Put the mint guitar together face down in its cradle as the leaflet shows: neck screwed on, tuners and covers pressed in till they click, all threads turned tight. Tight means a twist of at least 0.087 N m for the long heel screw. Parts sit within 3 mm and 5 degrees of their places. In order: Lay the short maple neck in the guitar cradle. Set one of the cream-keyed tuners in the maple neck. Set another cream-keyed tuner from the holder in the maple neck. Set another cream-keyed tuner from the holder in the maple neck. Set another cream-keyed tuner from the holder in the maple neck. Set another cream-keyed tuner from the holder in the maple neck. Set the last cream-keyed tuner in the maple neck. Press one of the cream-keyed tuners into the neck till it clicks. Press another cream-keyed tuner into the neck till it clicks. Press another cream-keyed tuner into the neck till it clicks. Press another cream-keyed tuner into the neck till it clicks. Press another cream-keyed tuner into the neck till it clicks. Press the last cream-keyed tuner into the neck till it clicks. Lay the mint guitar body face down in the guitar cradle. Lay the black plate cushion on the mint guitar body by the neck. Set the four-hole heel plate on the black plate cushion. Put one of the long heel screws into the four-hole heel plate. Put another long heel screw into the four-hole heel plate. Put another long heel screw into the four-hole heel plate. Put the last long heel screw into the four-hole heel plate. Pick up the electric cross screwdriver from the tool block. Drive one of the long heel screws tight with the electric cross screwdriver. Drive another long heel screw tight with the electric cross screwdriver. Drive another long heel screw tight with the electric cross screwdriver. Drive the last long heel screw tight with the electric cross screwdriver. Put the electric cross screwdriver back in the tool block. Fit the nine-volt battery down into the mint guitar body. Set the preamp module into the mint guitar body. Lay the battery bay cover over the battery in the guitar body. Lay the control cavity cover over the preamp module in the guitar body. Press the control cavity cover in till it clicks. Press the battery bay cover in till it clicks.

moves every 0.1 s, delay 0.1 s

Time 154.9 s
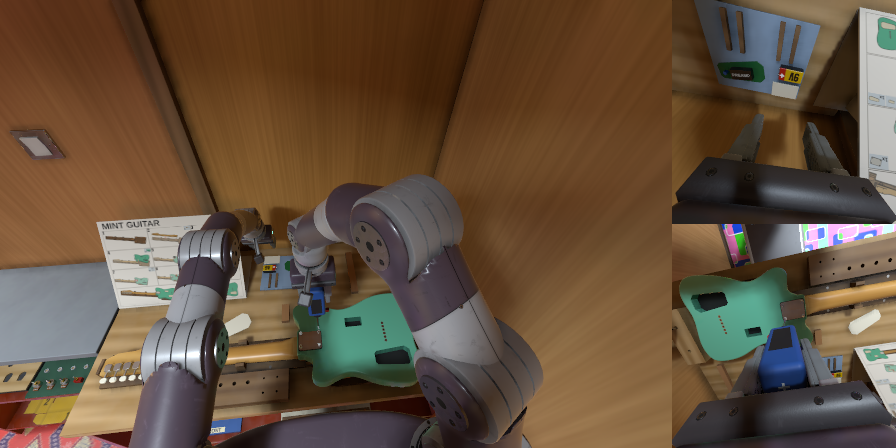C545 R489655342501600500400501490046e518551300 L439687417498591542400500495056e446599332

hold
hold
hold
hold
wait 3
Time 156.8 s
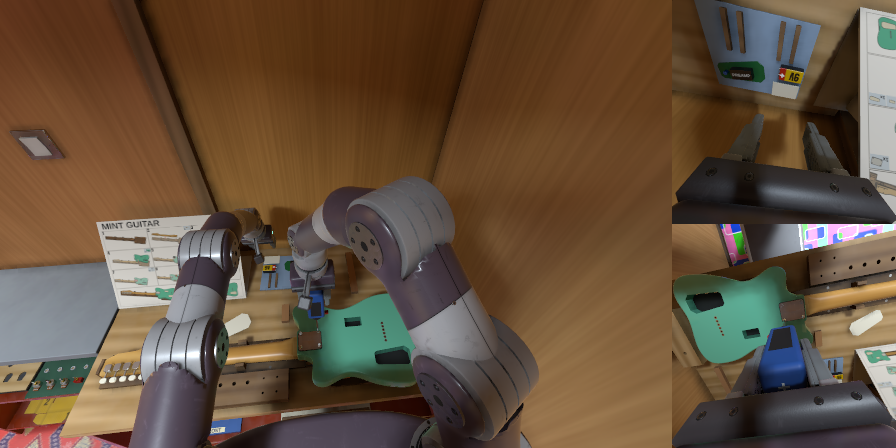C545 R489658342501600500400501490046e517552301 L439687416498591542400500495056e445599332

R501502499
R501503498
hold
R501503498
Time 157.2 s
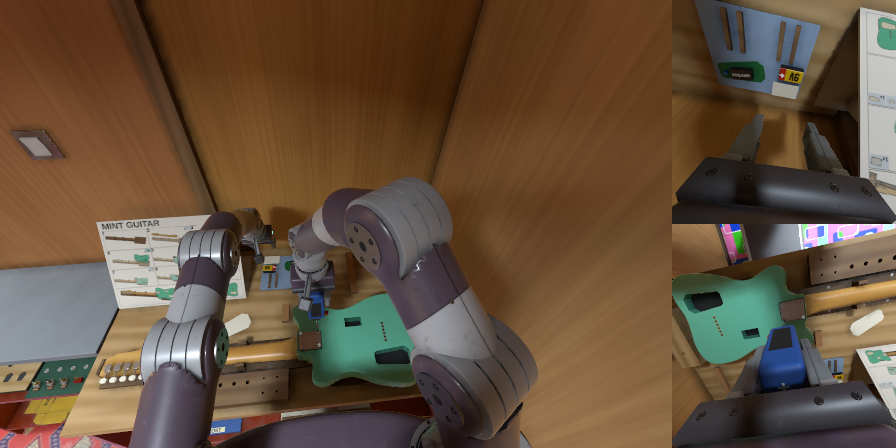C545 R489659343501600500400501490046e517553302 L439687417498591542400500495056e445599332

hold
hold
R501503498
R501504498
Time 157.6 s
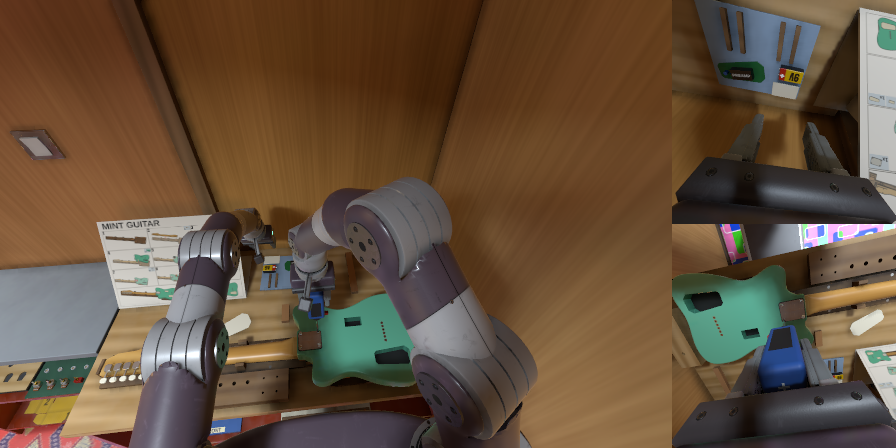C545 R488659343501600501400501490046e517553302 L439687417498591542400500495056e445599332

hold
hold
R501504498
hold
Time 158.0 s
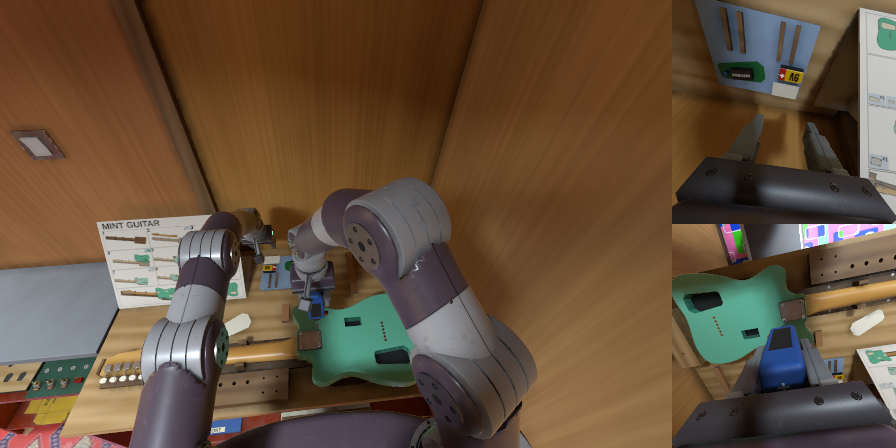C545 R488659343501600501400501490046e516553302 L439687417498591542400500495056e445599332

R501504498
hold
R501504498
R501504498
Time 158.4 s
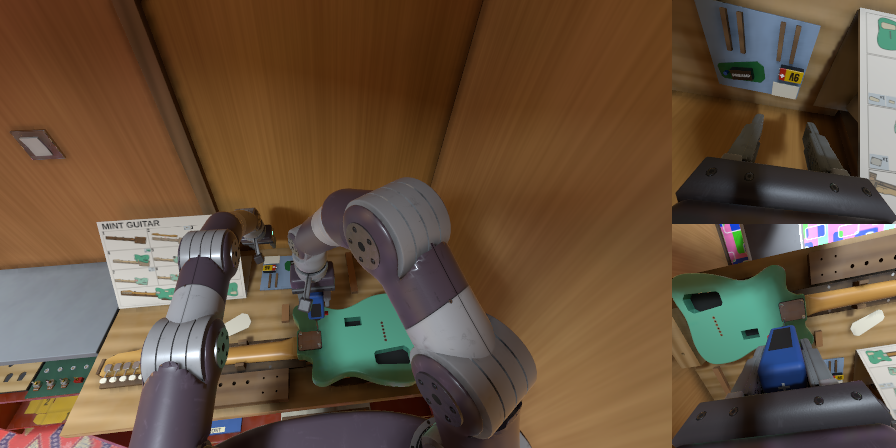C545 R488660343501600501400501490046e516553302 L439687417498591542400500495056e445599332

R501505498
hold
hold
hold
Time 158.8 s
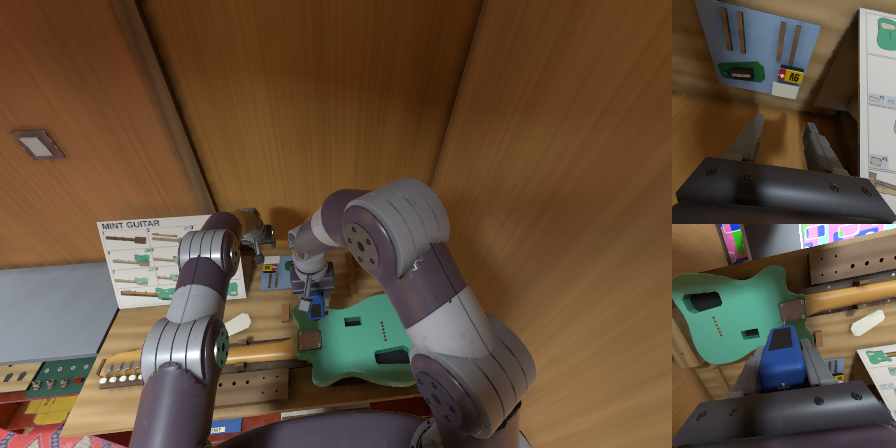C545 R488660343501600501400501490046e516553303 L439687417498591542400500495056e445599332

R501505498
hold
hold
R501505498
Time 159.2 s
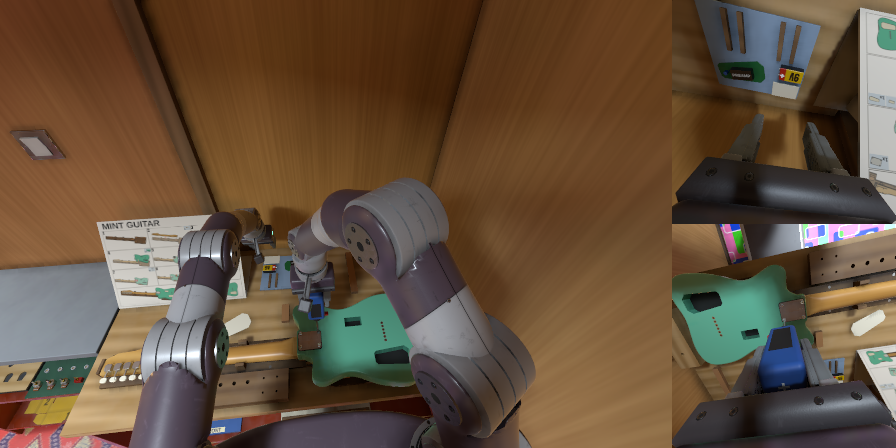C545 R488660343501600501400501490046e516553303 L439687417498591542400500495056e445599332

hold
R501505498
hold
R501505498
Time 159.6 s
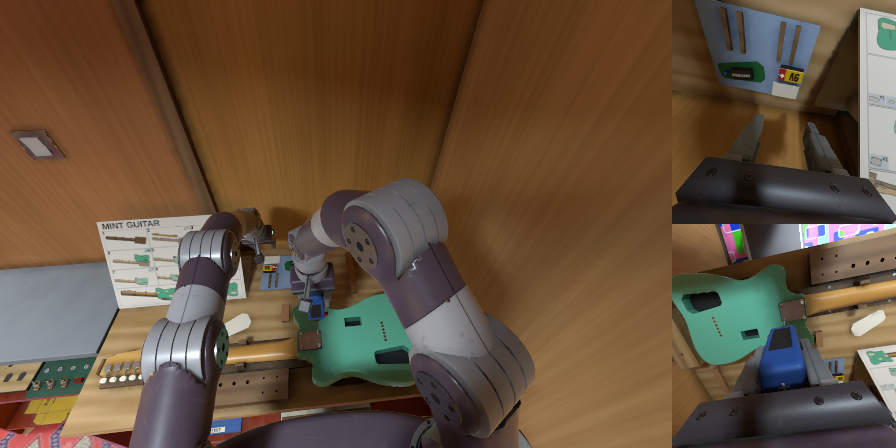C545 R488661343501600501400501490046e516553303 L439687417498591542400500495056e445599332

hold
hold
hold
R501504498
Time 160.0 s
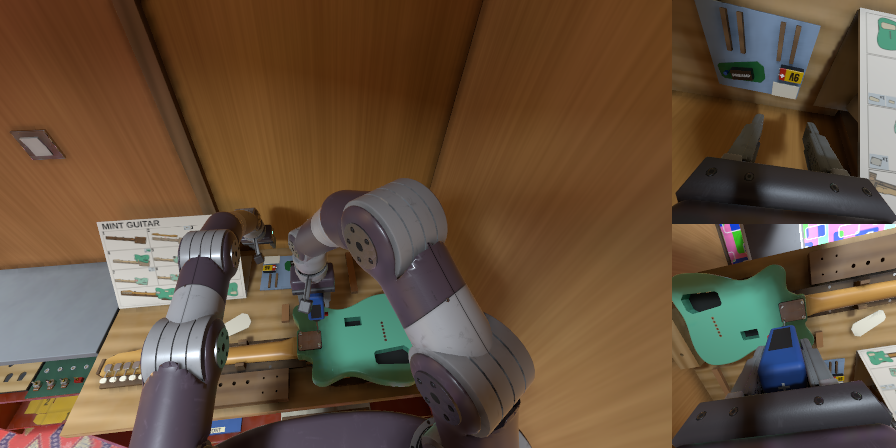C545 R488661343501600501400501490046e516554303 L439687417498591542400500495056e445599332

hold
hold
hold
hold
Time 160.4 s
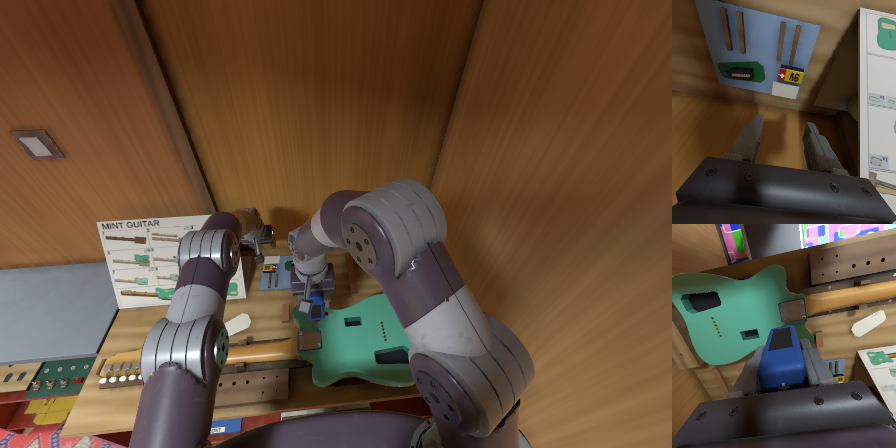C545 R488661343501600500401501490046e516554303 L439687417498591542400500495056e445599332

R501504498
hold
hold
hold
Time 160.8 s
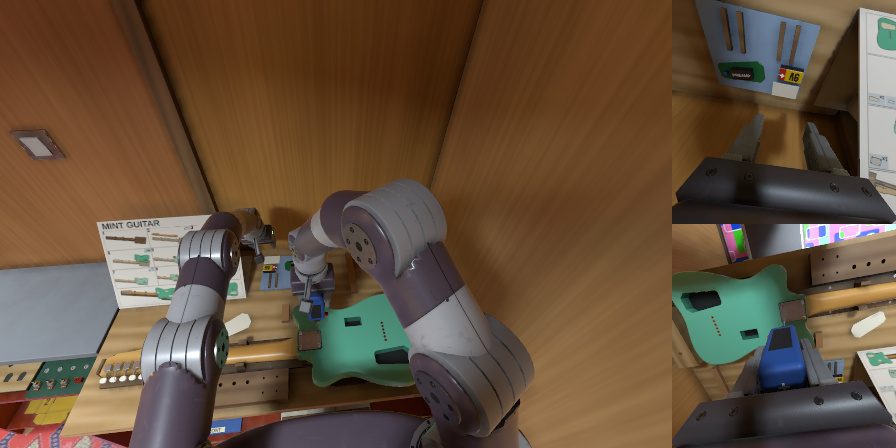C545 R488661343501600501401501489046e516554303 L439687417498591542400500495056e445599332

hold
hold
hold
R501502498499499500500
R501500498499497500500
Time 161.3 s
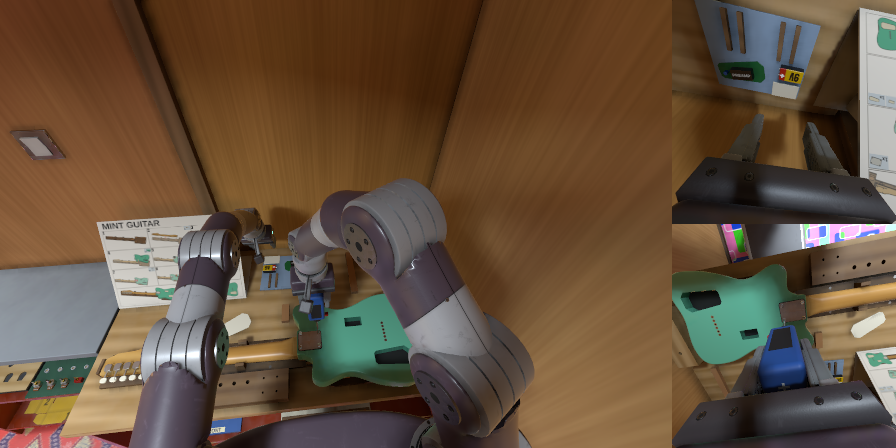C545 R488661343501600501401501488046e516554303 L439687417498591542400500495056e445599332

R501498498499496500500
R501496498500496500500
R501494498
R501491498
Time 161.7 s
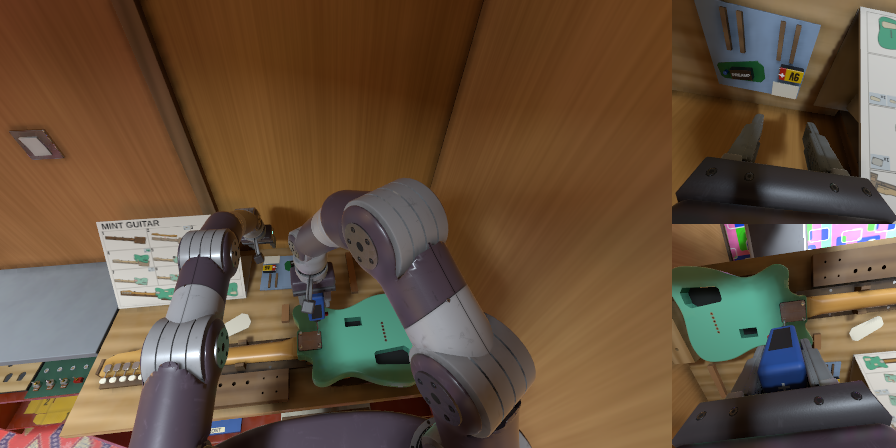C545 R488661342501600500401501484046e516553302 L439687416498591542400500495056e445598332

R501489499500501500500
R499487498500503500500
R493490493500503500500
R486495486500502501500
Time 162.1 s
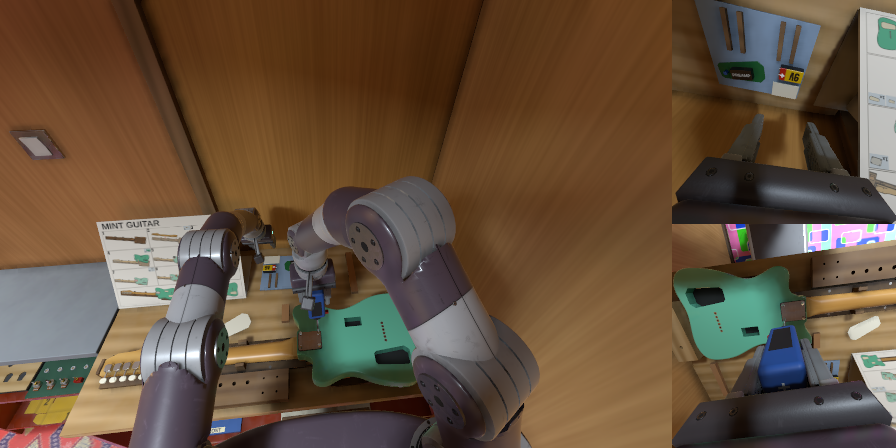C545 R488657342501600500401501485046e517552301 L439687416498591542400500495056e445598332

R480498480500503501500
R478498479500503500500
R481499482500502500500
R486500486
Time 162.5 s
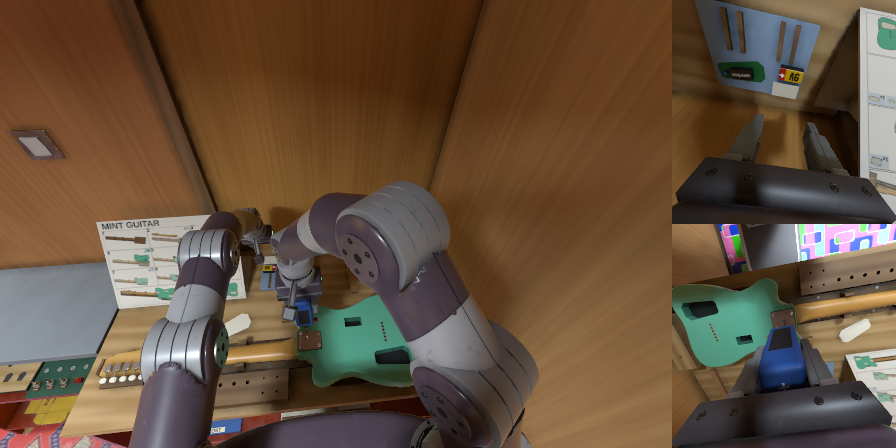C545 R481656335501600500401501489046e514551297 L439687417498591542400500495056e445598332

R493501492499501501500
R499502497
R501503499
R501502499
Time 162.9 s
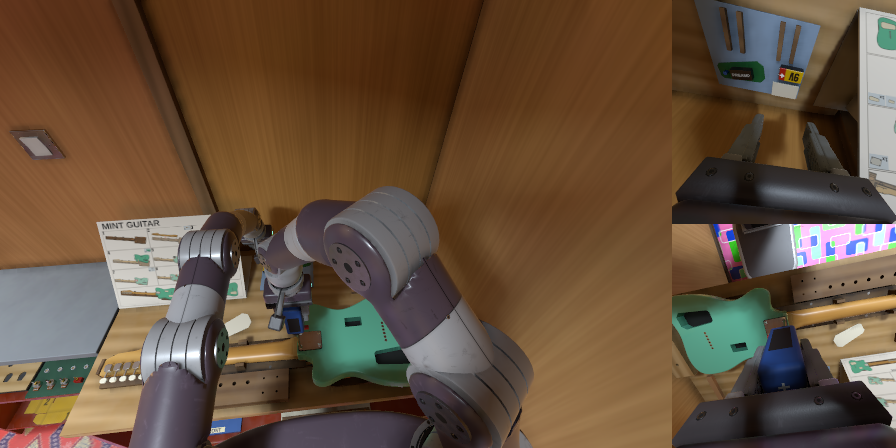C545 R477657332500600499400500490046e512552296 L439687417498591542400500495056e445599332

R501502499501500500500
R501502499
R501503499
R501505499
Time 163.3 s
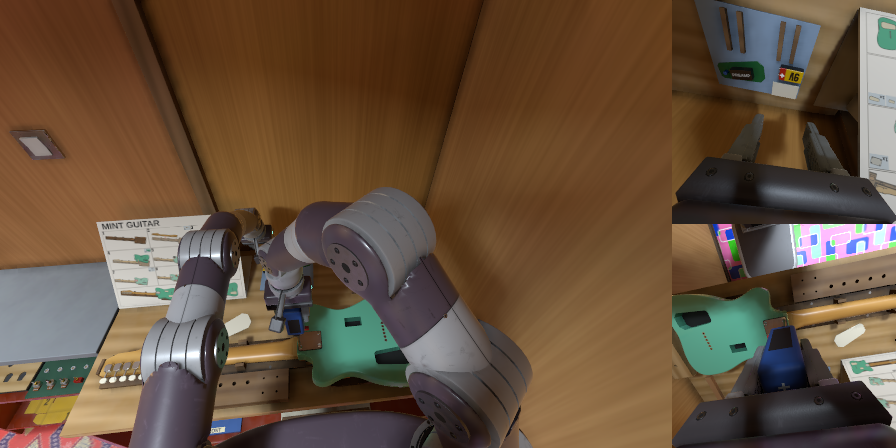C545 R477658332500600500400500490046e511552297 L439687417498591542400500495056e445599332

hold
hold
R501506499
R501506498
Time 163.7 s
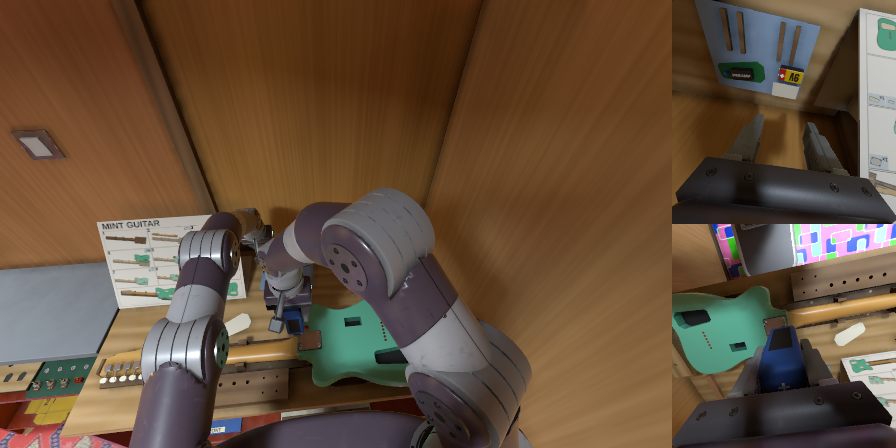C545 R476658333501600501400501490046e511552297 L439687417498591542400500495056e445599333

hold
hold
R500506499
R501506499
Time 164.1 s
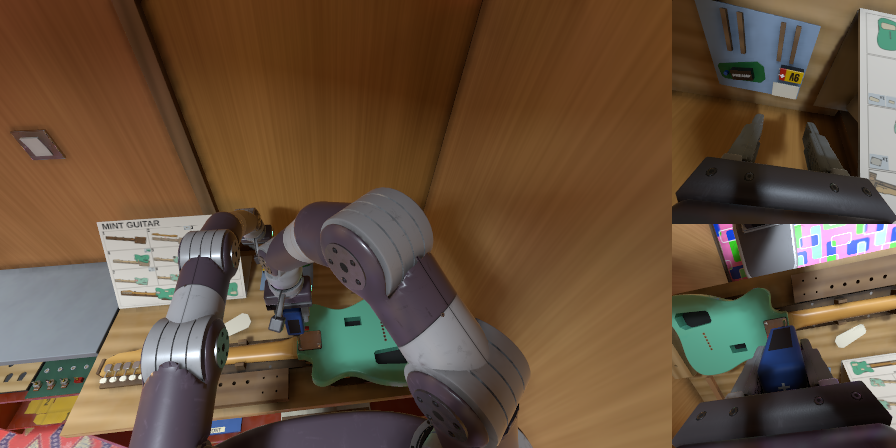C545 R476659332500600500400500490046e511552297 L439687417498591542400500495056e445599333

hold
R500506498
hold
R501506499
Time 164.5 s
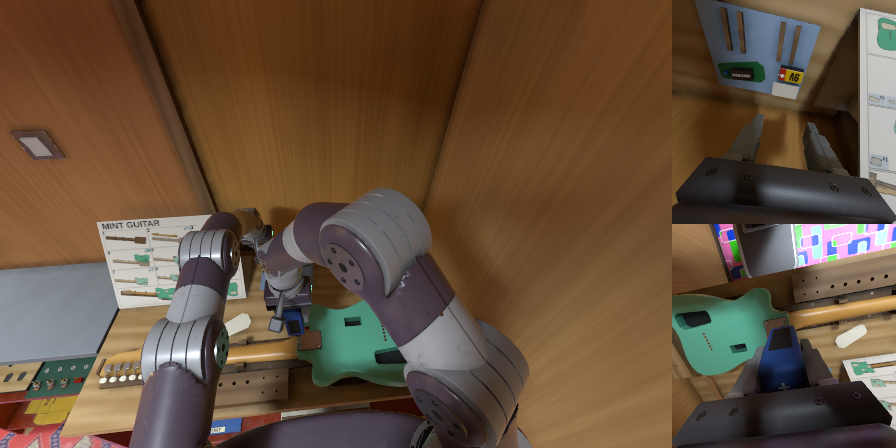C545 R476659332501600500400501490046e510553297 L439687417498591542400500495056e445599333

hold
R501506498
hold
hold
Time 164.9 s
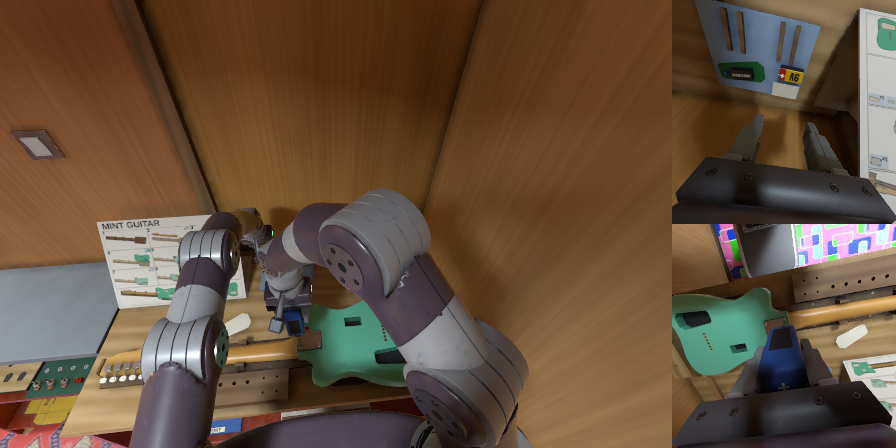C545 R476659332501600499400501490046e510553298 L439687417498591542400500495056e445599333

R501506498
hold
hold
hold
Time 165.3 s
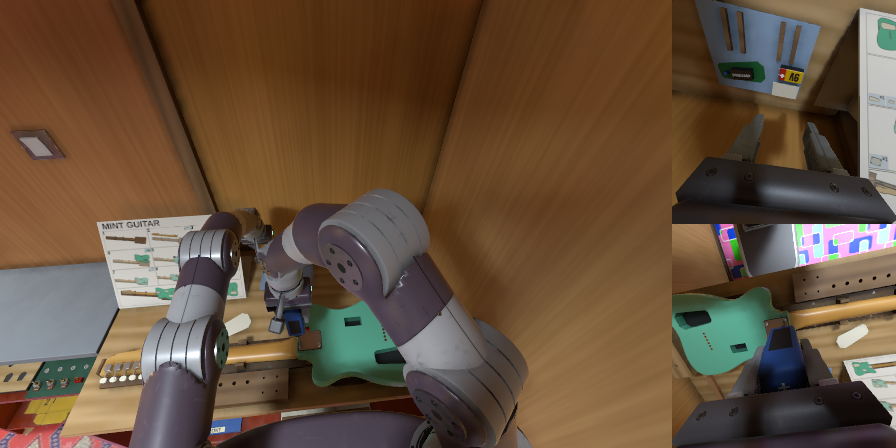C545 R477660332501600500400501490046e510553298 L439687417498591542400500495056e445599333

R502506499
hold
hold
R500506499
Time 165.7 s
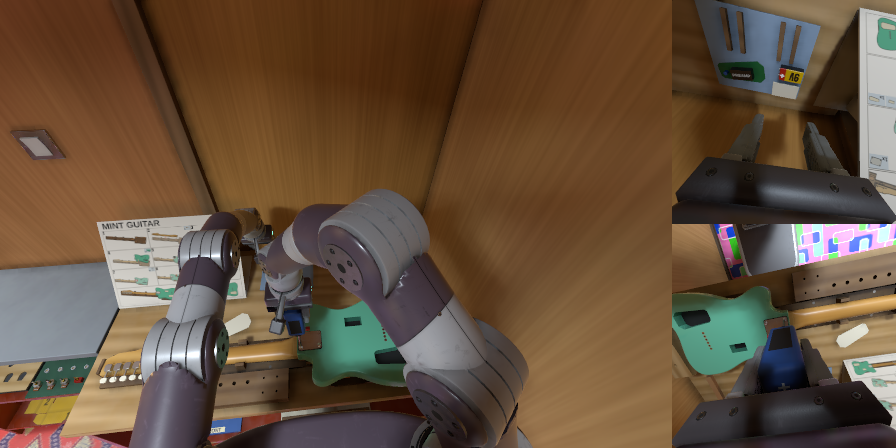C545 R477660332502600500401502490046e510553298 L439687417498591542400500495056e445599333

hold
hold
R501504498
hold
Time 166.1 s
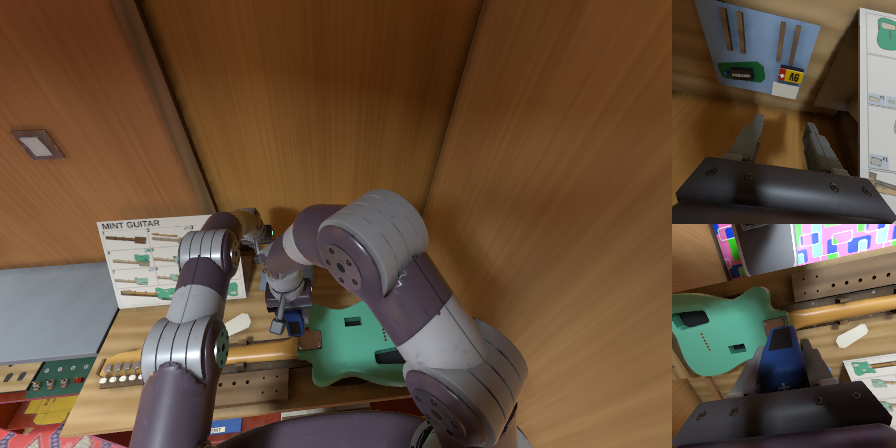C545 R477661332501600500400501490046e510553298 L439687417498591542400500495056e445599332

hold
hold
hold
hold
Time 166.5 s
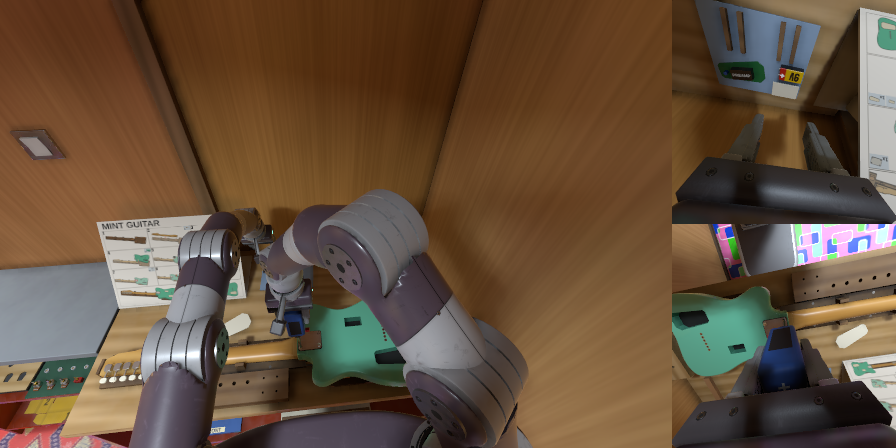C545 R477661332501600501401501490046e510553298 L439687417498591542400500495056e445599332

hold
R501504498
hold
hold
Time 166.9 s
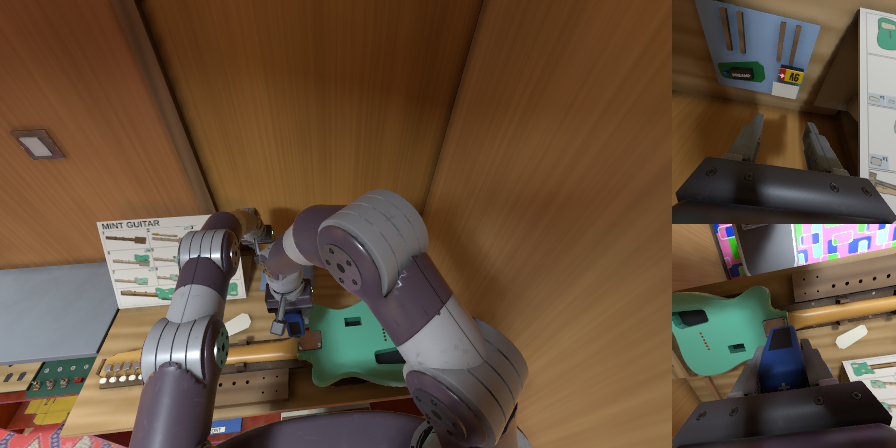C545 R477661332501600501401501489046e510554298 L439687417498591542400500495056e445599332

hold
hold
hold
R501502499499499500500
R501500499499497500500
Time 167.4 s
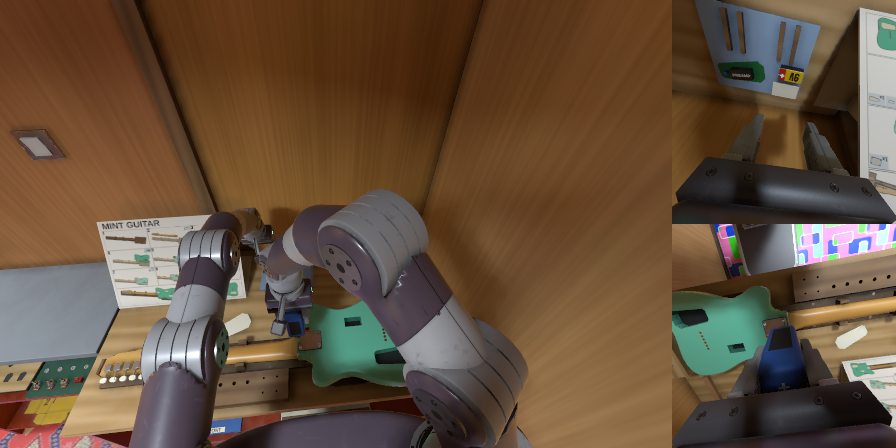C545 R477661332501600501401501488046e510553298 L439687417498591542400500495056e445599332

R501498498499496500500
R501496498500496500500
R501494498
R501491498
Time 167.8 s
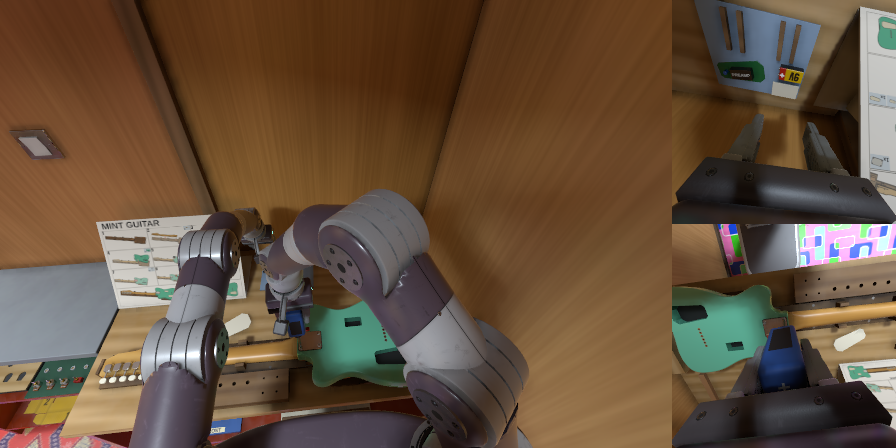C545 R477661332501600500401501483046e510553297 L439687416498591542400500495056e445598332

R501489499500501500500
R500488501500503500500
R500490510500504501500
R499494519500504501500
